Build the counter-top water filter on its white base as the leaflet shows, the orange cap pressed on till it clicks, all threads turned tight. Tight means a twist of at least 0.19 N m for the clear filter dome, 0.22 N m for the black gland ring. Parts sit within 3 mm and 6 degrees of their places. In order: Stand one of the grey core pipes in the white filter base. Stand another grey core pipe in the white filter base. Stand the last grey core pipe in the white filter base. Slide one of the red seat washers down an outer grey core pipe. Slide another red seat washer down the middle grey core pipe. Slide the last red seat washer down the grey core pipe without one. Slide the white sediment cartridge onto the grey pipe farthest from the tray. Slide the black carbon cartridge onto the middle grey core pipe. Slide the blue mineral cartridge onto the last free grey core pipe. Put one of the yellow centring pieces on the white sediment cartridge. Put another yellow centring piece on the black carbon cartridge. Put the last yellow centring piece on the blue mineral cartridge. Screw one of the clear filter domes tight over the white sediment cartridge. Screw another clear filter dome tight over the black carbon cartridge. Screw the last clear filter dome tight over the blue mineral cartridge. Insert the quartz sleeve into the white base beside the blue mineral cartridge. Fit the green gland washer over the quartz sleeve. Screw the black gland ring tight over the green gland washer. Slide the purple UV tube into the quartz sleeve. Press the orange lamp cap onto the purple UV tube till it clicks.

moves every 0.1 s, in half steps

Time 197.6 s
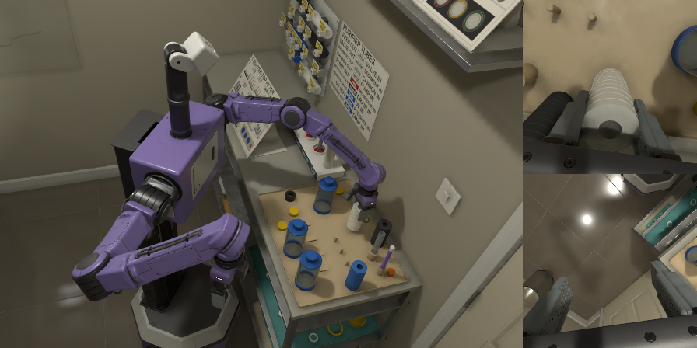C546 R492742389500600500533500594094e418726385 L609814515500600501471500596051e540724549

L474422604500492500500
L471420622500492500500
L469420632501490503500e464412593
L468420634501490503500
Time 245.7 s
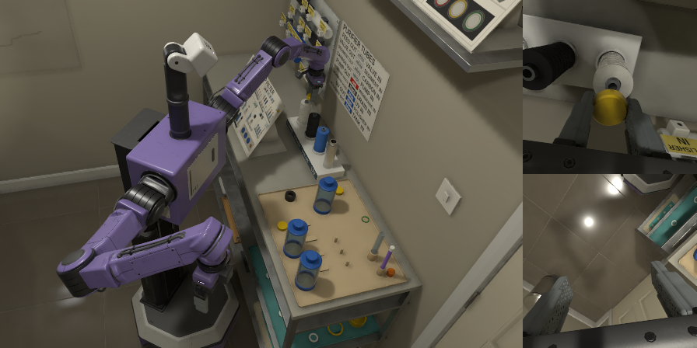C546 R483742386500600500540500592094e409726386 L572793666500600500471500596039e522704608

L500502500
L496502499
L492504497
L489504496
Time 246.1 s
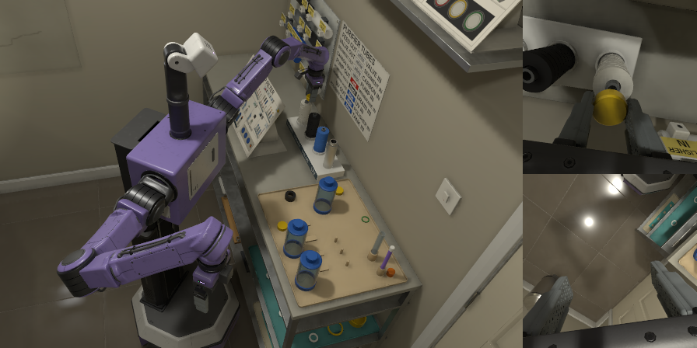C546 R483742386500600500540500592094e409726386 L571794665500600500471500596039e522704607

L487504496
L486504497
L488502498
L488504498
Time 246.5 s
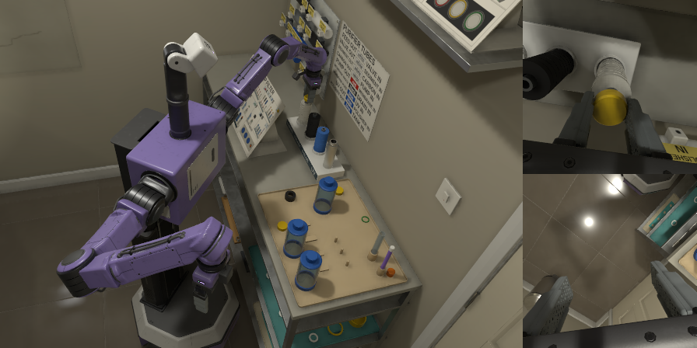C546 R483742386500600500540500592094e409726386 L569795665500600500471500596039e521702607

L489504496
L492506497
L496506499
L498506499
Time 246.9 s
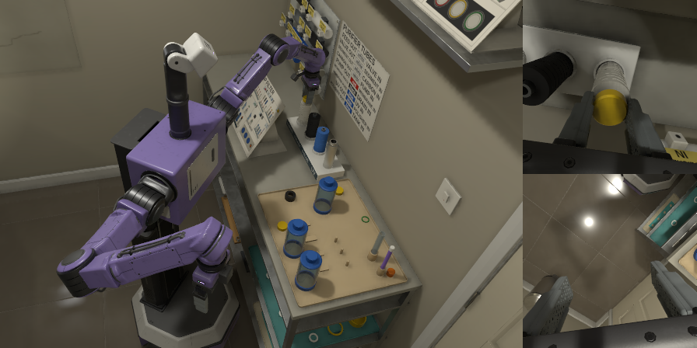C546 R483742386500600500540500592094e409726386 L568796664500600500471500596039e520702607

L500506500
L500508500
L500510500
L500510500
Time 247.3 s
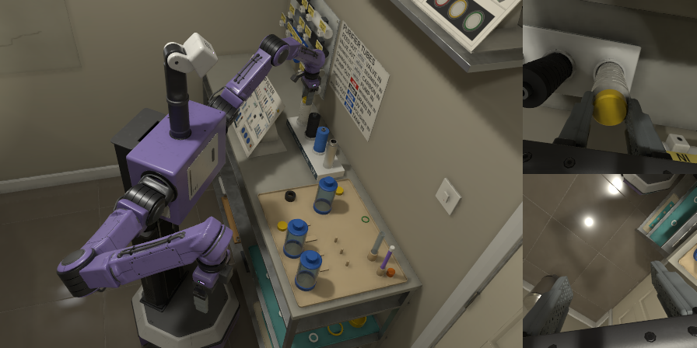C546 R483742386500600500540500592094e409726386 L568797664500600500471500596039e521702607

L500510500500500500517
hold
hold
hold
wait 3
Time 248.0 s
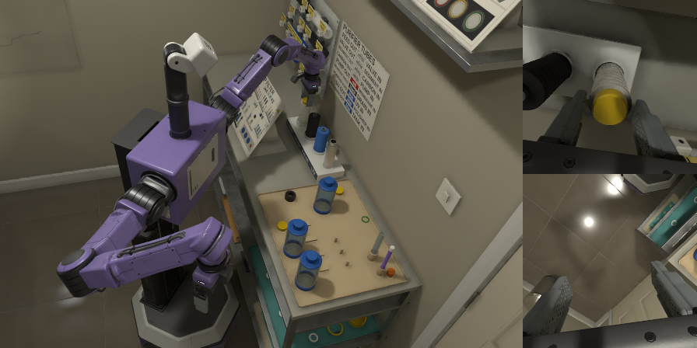C546 R483742386500600500540500592094e409726386 L568798664500600500471500596056e521703607

Le479498518
Le464498532
Le456500542
Le457504540
